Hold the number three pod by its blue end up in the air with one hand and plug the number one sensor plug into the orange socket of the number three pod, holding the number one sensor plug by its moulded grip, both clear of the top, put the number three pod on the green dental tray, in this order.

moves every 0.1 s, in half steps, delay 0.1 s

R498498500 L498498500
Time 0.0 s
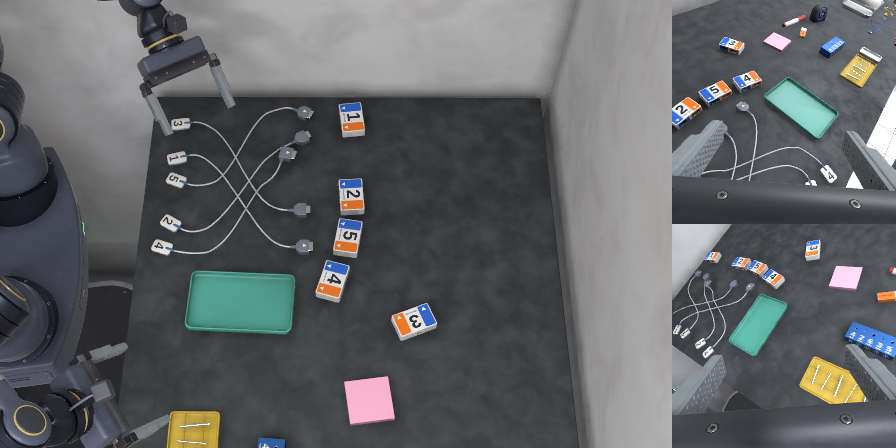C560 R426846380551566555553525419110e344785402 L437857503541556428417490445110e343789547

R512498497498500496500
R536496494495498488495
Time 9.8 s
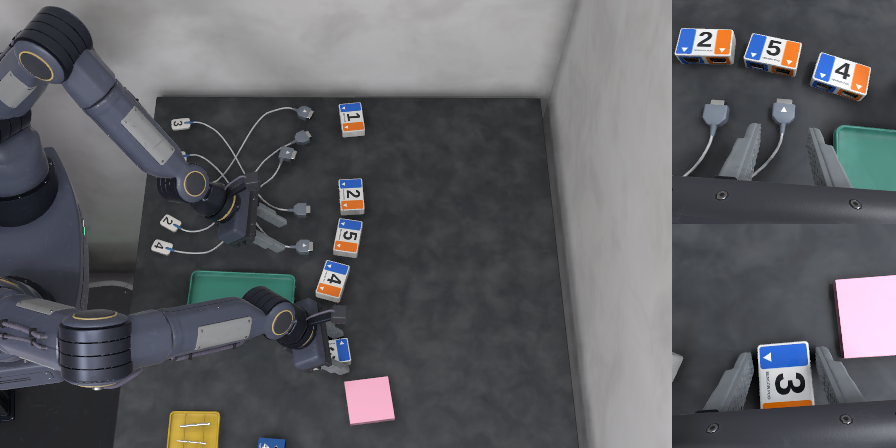C560 R497916421550586508514500401057e414819382 L470906474567574498497500400042e388801498

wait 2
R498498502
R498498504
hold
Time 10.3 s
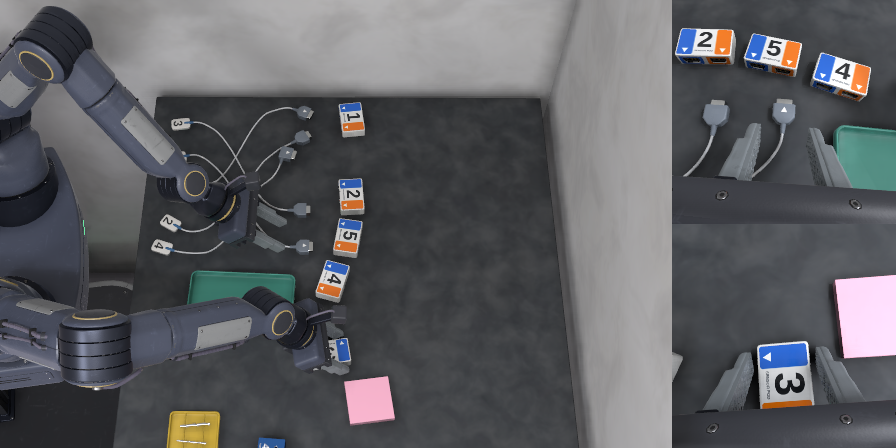C560 R497916421550586508514500401057e414819382 L470906474567574498497500400042e388800498

hold
hold
R498496500498500508500
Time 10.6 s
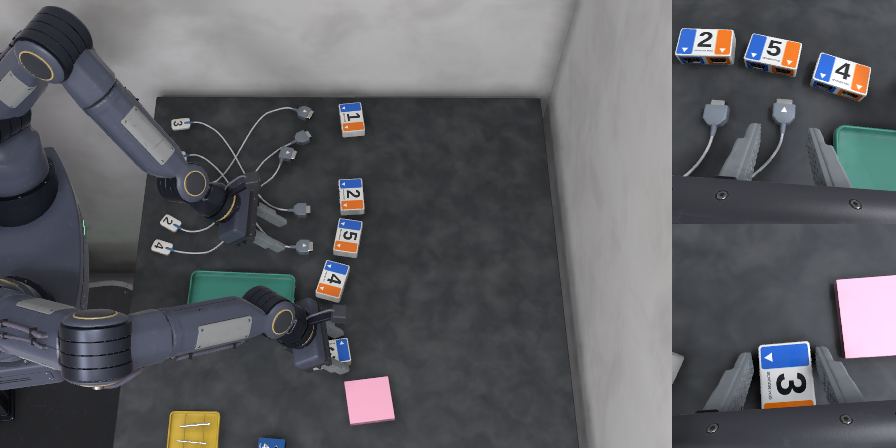C560 R497916421550586508514500401057e414819382 L470906474567574498497500400042e388800498

R498494500497500518500
R498494500495500526500
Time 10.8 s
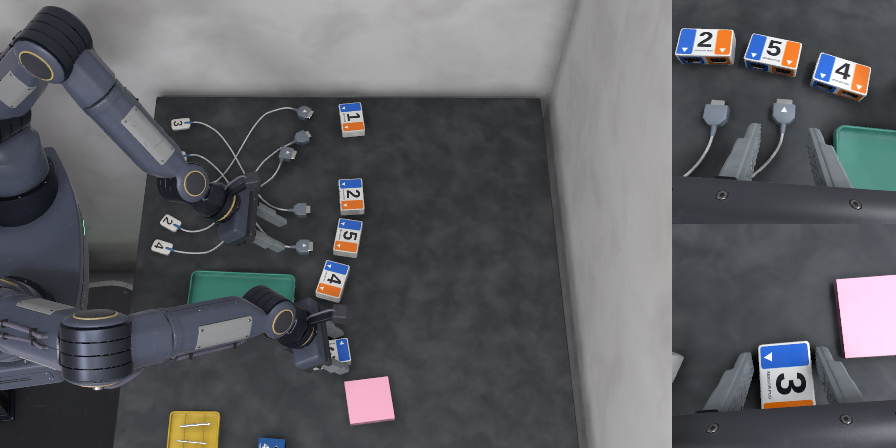C560 R497916421548587507514500401057e414819382 L470906474567574498497500400042e388800498

R498494502494500532500
R498496502494500538500
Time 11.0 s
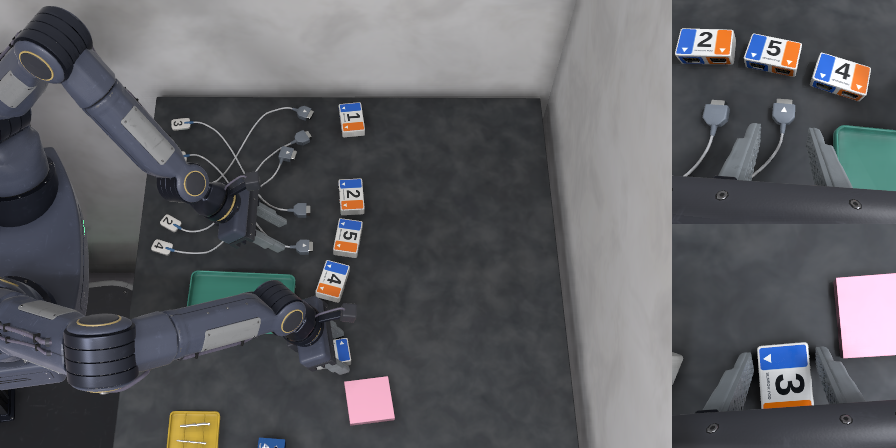C560 R497915421540592506514500401057e416822382 L470906474567574498497500400042e388800498

R496498502494500538500
R496500502494500538500
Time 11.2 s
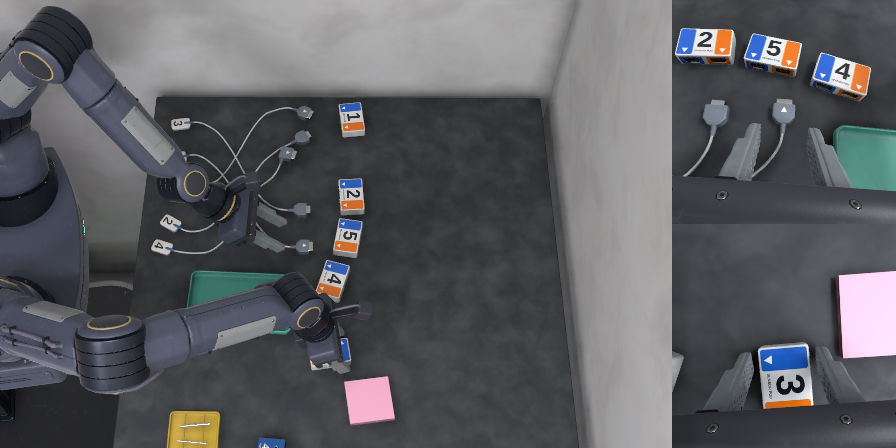C560 R497915421526596504514500401057e419826383 L470906474567574498497500400042e388800498

R496500502494500536503
R496500502494500536500
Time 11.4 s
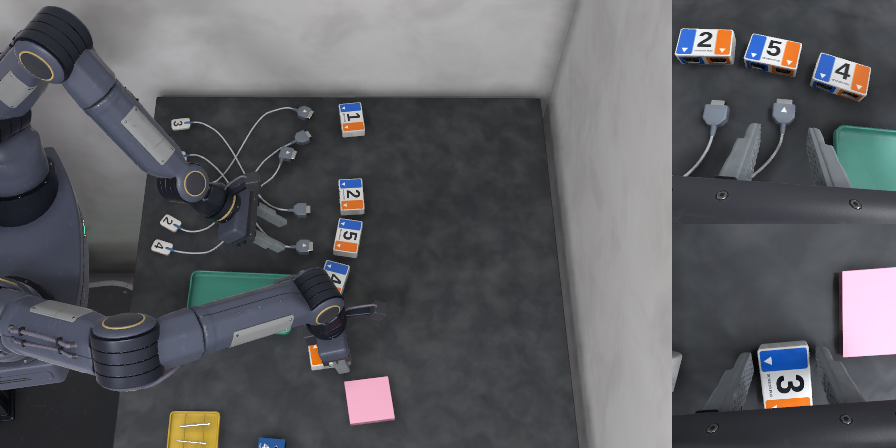C560 R497915421512599502514500401057e423830386 L470906474567574498497500400042e388800498

R496500500494500536500
R496498500494500534500
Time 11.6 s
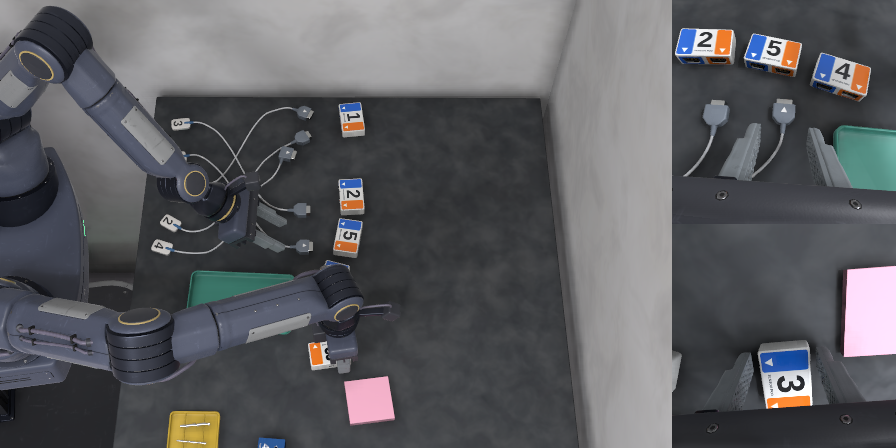C560 R496915421499600500514500401060e428835391 L470906474567574498497500400042e388800498

R496498500496500530500
R496498502497500522500
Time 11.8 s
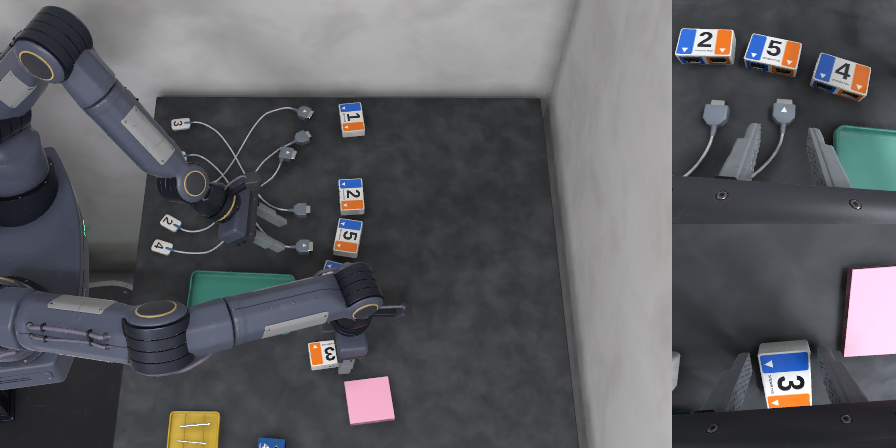C560 R496915421486599498514500401060e432841396 L470906474567574498497500400042e388800498

R498498502497500514500
R498496500
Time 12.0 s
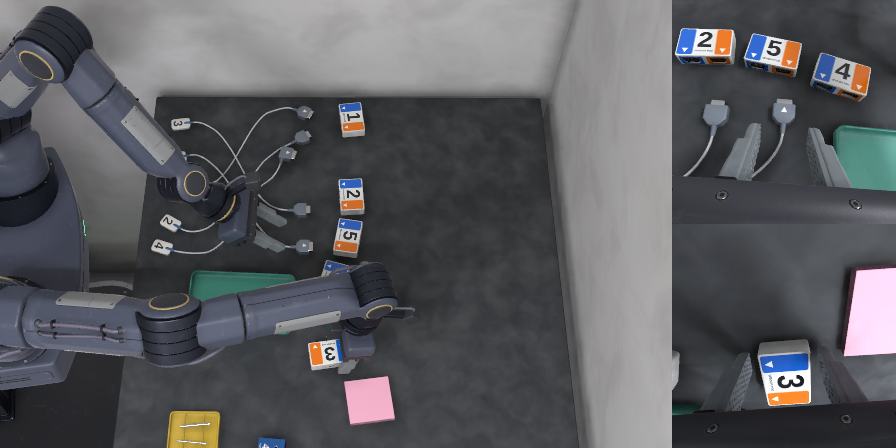C560 R496915421477597497515501401060e435846402 L470906474567574498497500400042e388800498

hold
hold
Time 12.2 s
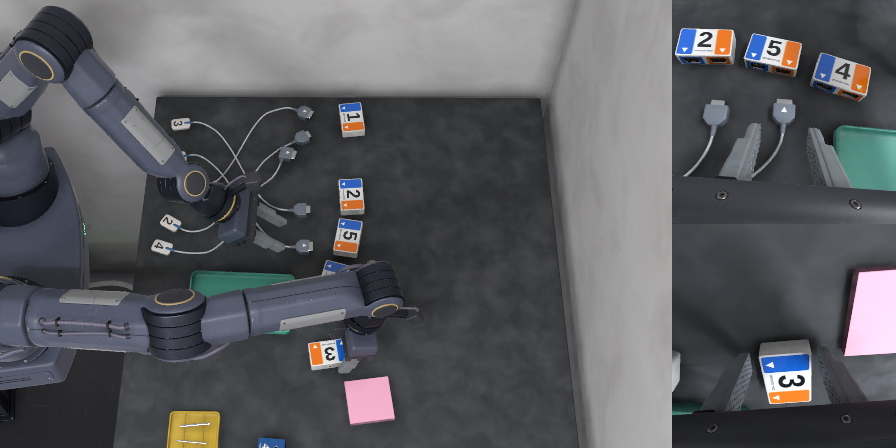C560 R496915421474597496515500401060e436848404 L470906474567574498497500400042e388800498

hold
R498502500 L512512499
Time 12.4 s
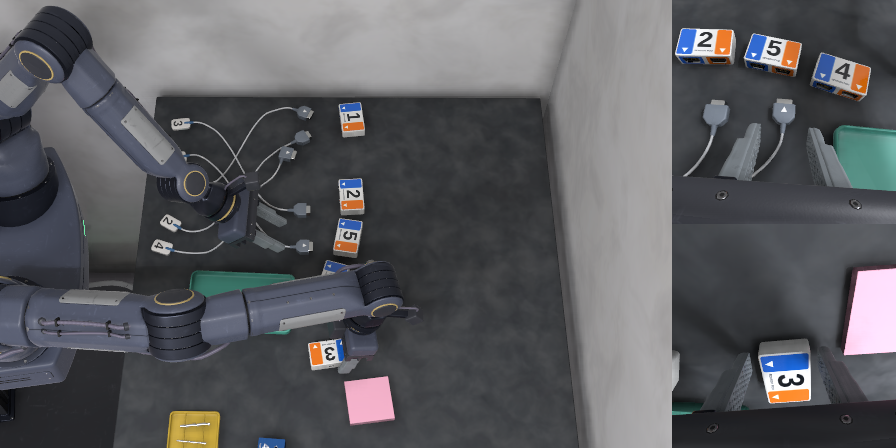C560 R496915421475597496515500401060e436848404 L470906474567574498497500400042e388800498

R498504502 L528526499
R500504502 L532532500
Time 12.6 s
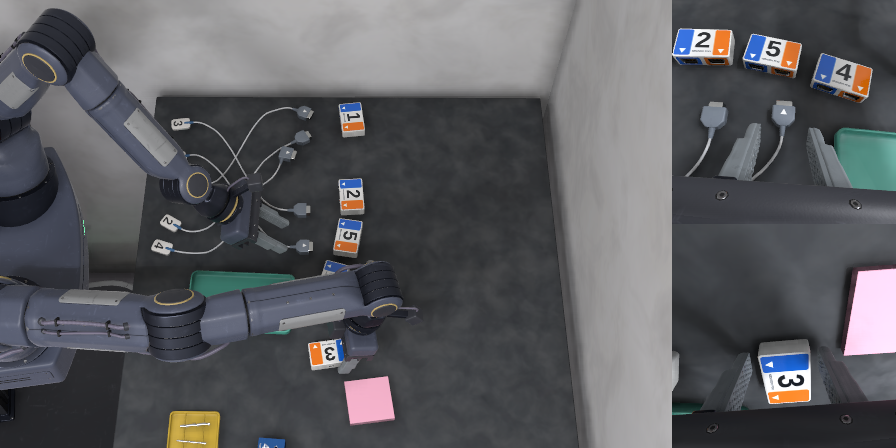C560 R496915421475597496515500401060e436848404 L472908474567574498497500400042e389801498

R500502502500500500493 L530532498500500500493
L524526499
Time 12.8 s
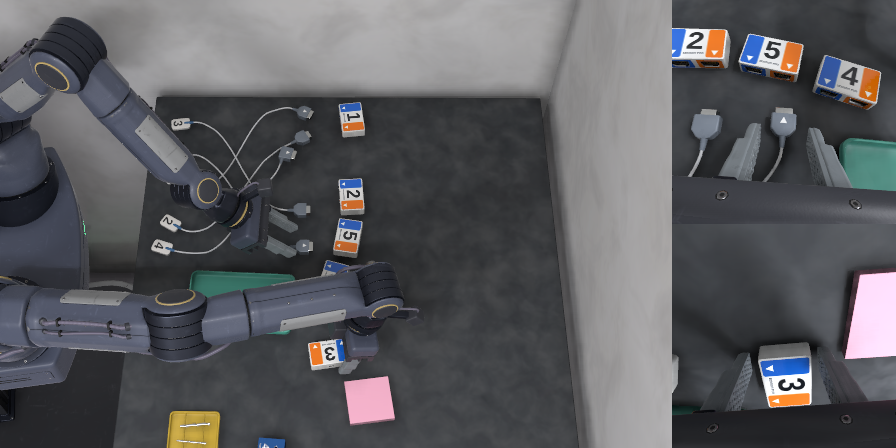C560 R496916421475597496514500401060e436848404 L475912474567574498497500400042e392805496

R498500500 L518520499
L508510502
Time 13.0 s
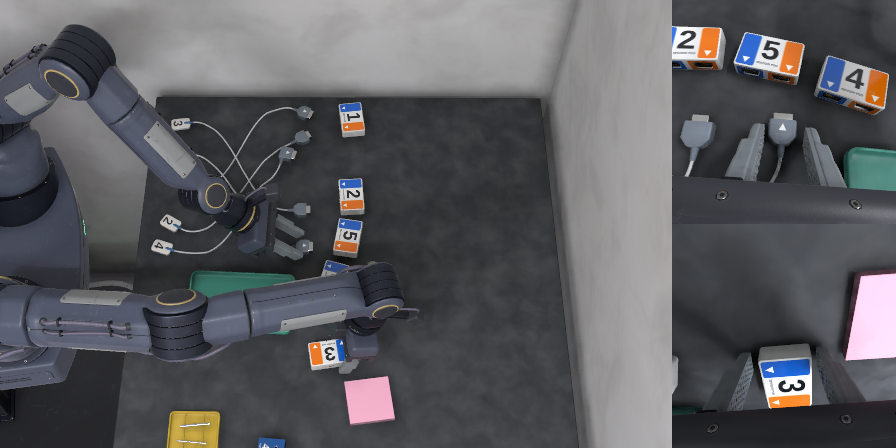C560 R496916421475597496515500401058e436849404 L477914474567575498497500400036e395808495

hold
L498498502
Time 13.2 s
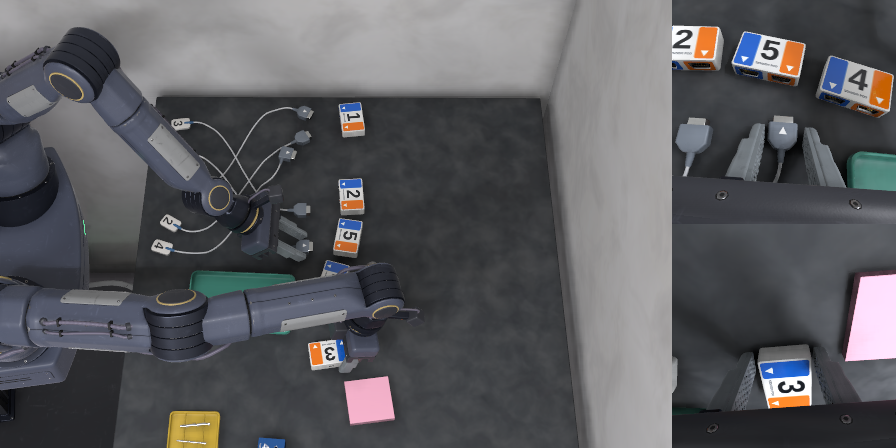C560 R497916421475597496515500401053e436849404 L479916474567575498497500400035e397809495

R498498502500500500460 L498498502500498500465
R498498502500500500460
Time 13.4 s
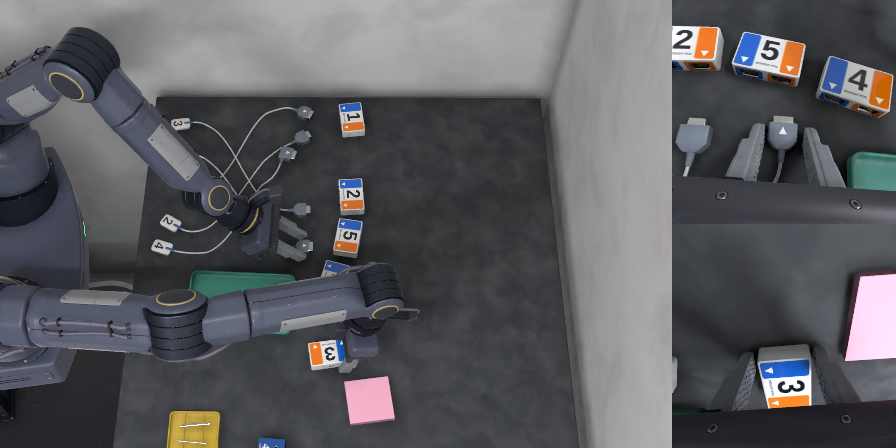C560 R497916421475597496514500401047e436849404 L479916474567574498497500400028e397809495

R496498502500500500490
R496498502500500500490
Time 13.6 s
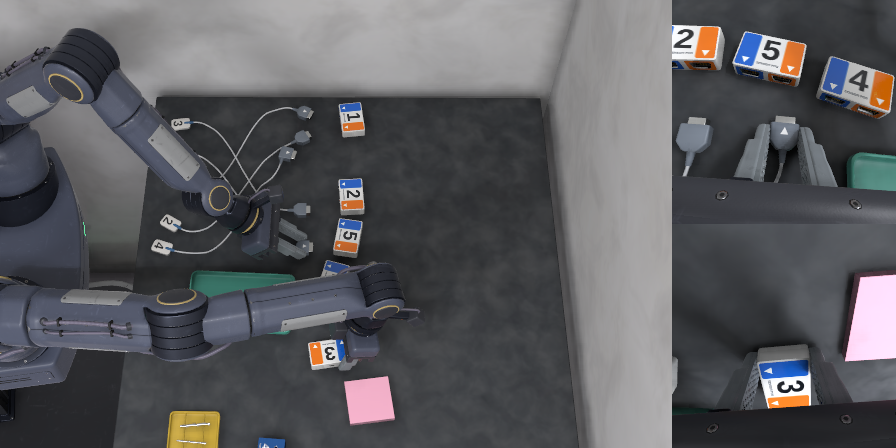C560 R497916421474597496515500401045e436849404 L479916474567575499498500400026e397809495

R498498500500500500490
hold
hold
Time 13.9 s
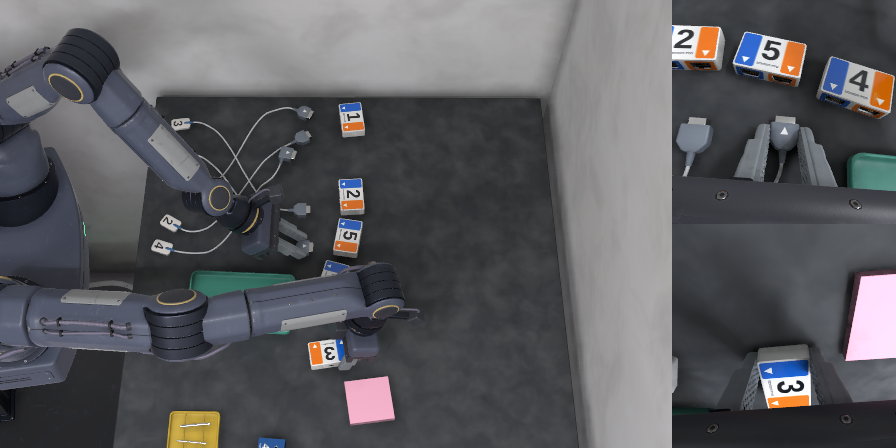C560 R497916421474597496514500401045e436849404 L479916474567575499498500400026e397809495

hold
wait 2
R496476502 L498478500
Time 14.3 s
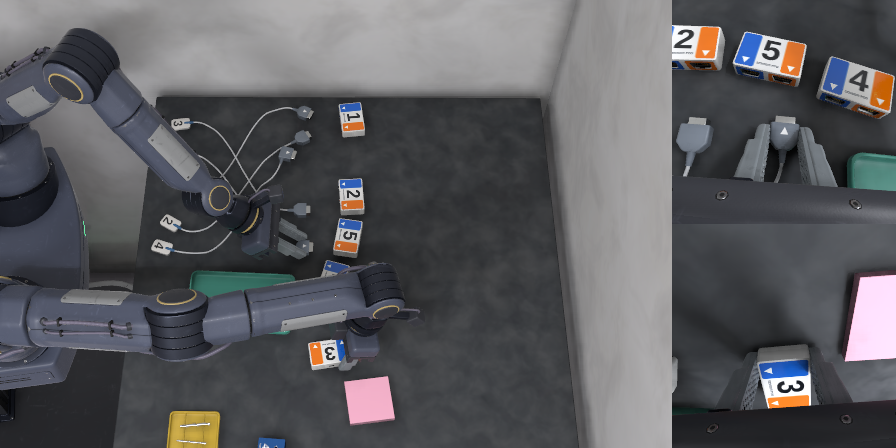C560 R497916421474597496514500401045e436849404 L479916474567575499498500400026e397809495

R494454504500498500500 L498456500500502498500
R481440521504496498500 L498436500502508496500e471468516
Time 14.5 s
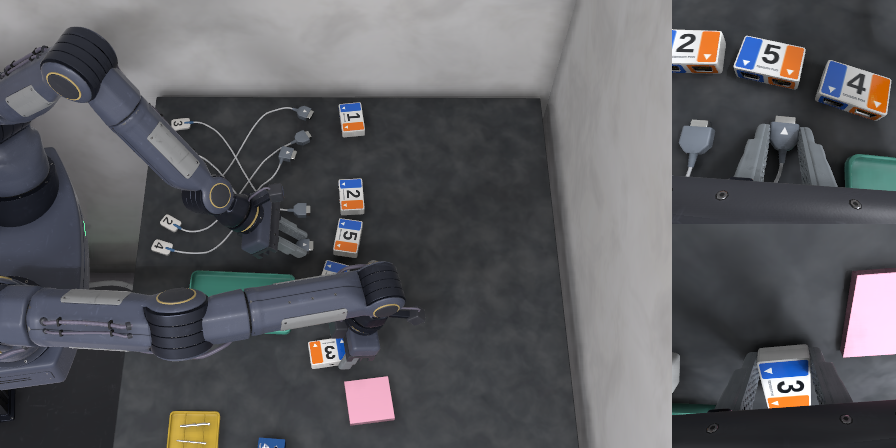C560 R497913421474597496515500401045e436848404 L479913474567574498498500400026e396808495

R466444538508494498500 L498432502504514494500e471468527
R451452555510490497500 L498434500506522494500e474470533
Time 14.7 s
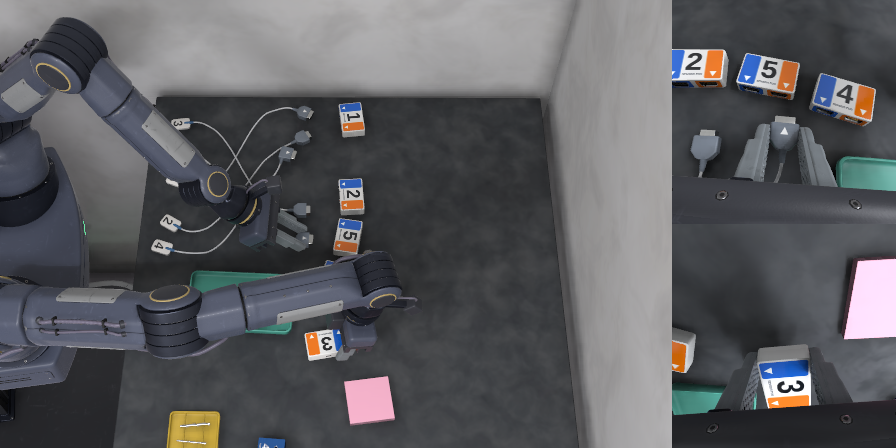C560 R494907424475597498517502401044e435844404 L479906474568573497494501400026e393805496

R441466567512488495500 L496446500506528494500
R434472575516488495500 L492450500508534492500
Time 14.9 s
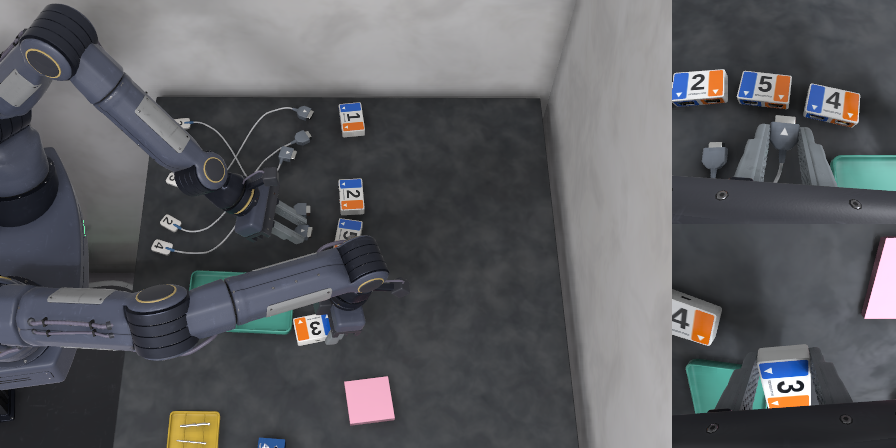C560 R489903430477597500521505402045e432838400 L479899473569572492485504401026e389801500

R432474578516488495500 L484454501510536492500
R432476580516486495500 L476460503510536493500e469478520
